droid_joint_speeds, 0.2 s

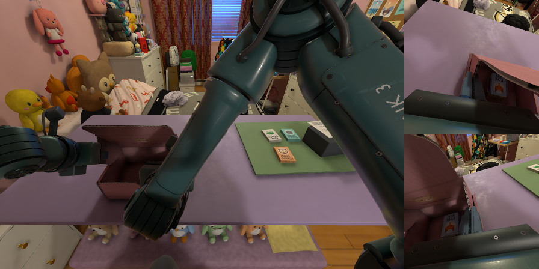R joints 126 -9 -125 122 -121 91 149, 432 -13 130, 89 -20 -42, -23 -97 -2, 2. L joints 73 60 -68 131 49 -76 60, 486 190 139, 70 -14 -70, -18 -98 2, 2. Torso joints 400. Base. Head -12 36. Camera 115 -18 443, 79 -17 -59, -21 -98 0

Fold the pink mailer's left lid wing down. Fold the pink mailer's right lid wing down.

[-0.15, -0.09, -0.09, 0.08, -0.26, 0.23, 0.07, 1.00, -0.15, 0.17, -0.06, 0.16, -0.32, 0.25, -0.02, 1.00, 0.003, 0.000, 0.000, 0.00, 0.00, 0.00]
